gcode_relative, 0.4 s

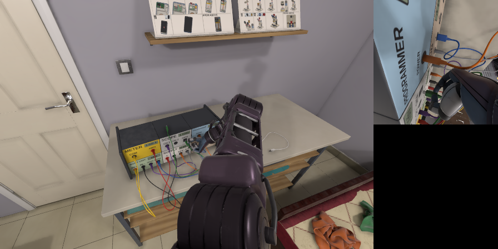R 298 -574 937, 94 32 -9, -11 7 -99, 0, tips 14 30 91, 16 46 92, 5 38 53, -9 35 47, -18 35 43. Base. Head -66 39. Camera 84 -83 1504, 31 -71 -63, -92 -40 0

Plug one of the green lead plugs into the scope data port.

G91 G1 X1.9 Y-1.7 Z-1.1
